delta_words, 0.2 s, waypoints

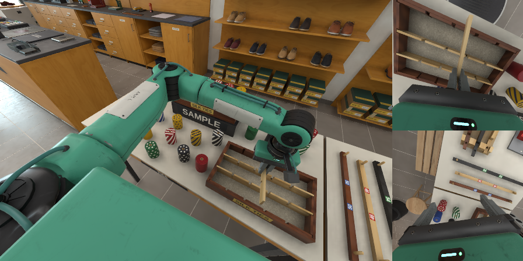R 660 302 321, -1 100 0, -4 0 -100, 110. L 228 454 229, -1 100 0, -94 -1 34, 5. Base. Camera 564, 0 74 67, 100 0 0

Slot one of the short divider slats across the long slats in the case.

R right 0 ccw 1 L right 56 down 6 near 29 cw 7 close 5 B501499500
